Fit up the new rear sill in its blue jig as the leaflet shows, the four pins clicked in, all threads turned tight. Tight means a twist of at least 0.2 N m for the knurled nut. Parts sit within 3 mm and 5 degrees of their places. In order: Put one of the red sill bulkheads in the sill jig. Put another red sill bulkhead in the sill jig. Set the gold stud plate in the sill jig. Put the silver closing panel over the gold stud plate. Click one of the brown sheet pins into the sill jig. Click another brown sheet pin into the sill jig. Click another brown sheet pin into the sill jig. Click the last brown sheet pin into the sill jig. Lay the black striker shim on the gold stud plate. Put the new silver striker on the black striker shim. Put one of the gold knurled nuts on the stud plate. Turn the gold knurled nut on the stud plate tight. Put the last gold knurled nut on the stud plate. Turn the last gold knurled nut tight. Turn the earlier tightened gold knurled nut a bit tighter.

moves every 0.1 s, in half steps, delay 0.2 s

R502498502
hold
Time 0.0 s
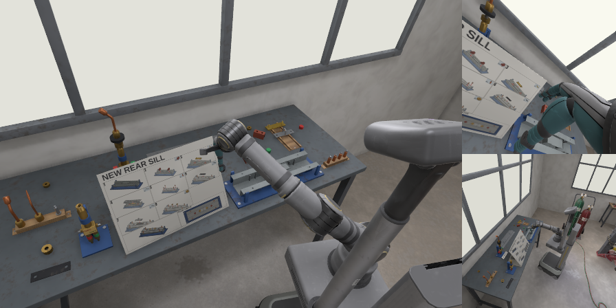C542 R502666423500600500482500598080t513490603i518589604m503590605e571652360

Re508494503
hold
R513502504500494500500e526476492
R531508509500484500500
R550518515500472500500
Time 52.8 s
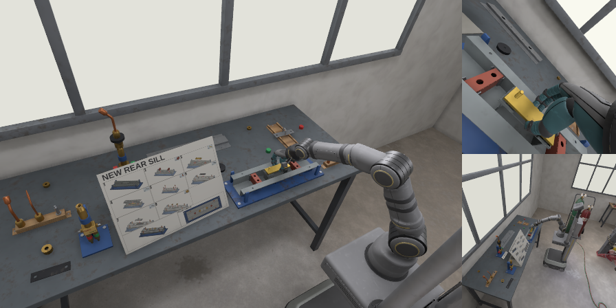C542 R567720471499600500454499589026t513518604i520557605m505557605e625640391

hold
R499502502
R500502500
R501502498
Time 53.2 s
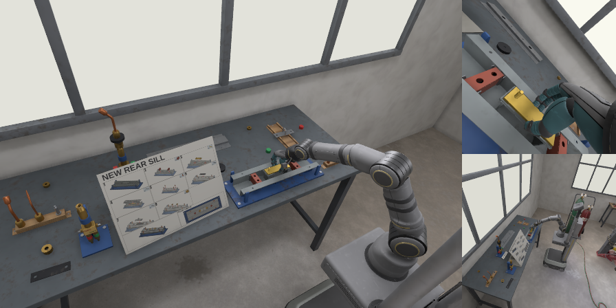C542 R567720471499600501454499589026t513518604i520557605m505557605e625640392

R504502497
R504502500
hold
hold
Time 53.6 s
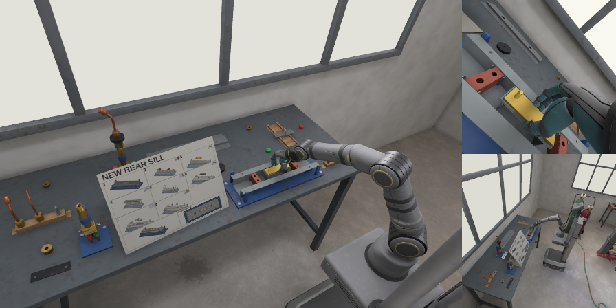C542 R567720471499600501454499589026t513518604i520557605m505557605e625640392

R501502503
hold
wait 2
R502498501500500500500
hold
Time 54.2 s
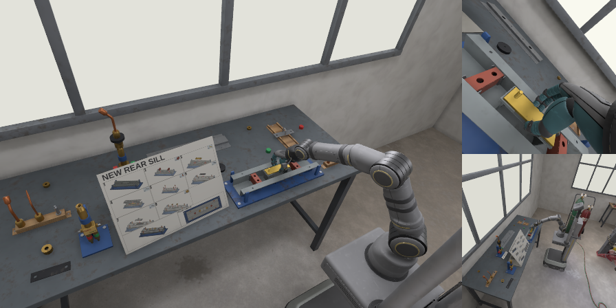C542 R567720471499600501454499589026t513517604i520557605m505557605e625640392

hold
hold
R501500503t500513498i499493499m500495499
Rt500502500i500499500m500499500
Rt500499500i500501500m500501500
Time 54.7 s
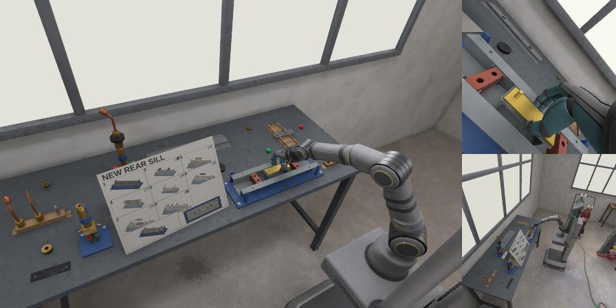C542 R567720471499600501454499589026t513518604i520557605m505557605e625640392

Rt500499500i500502500m500502500
Rt500499500i500502500m500502500
Rt500498500i500503500m500503500
Rt500494500i500508500m500508500
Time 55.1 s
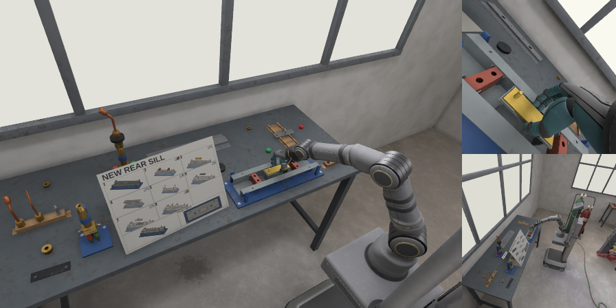C542 R567720471499600501454499589031t513515605i520559606m506558605e625640392

hold
Rt500498500
hold
R500492500t500502500
